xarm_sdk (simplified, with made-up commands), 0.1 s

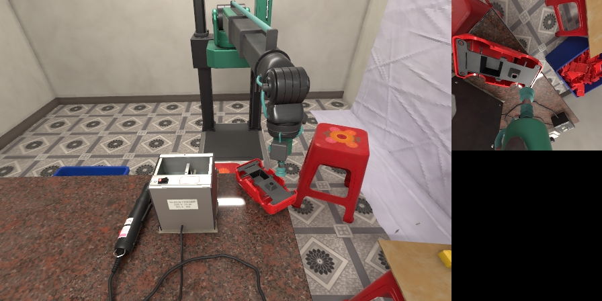R 990 93 105, 19 2 -98, 39 92 9, 40. Camera 1382 -20 465, -80 -2 -60, 0 100 -3
arm.set_servo_cartesian([990.4, 93.2, 105.3, 174.7, 9.5, 155.9])
arm.set_gripper_position(850)

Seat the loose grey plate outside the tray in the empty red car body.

arm.set_servo_cartesian([978.8, 92.2, 133.0, 167.0, 21.0, 153.9])
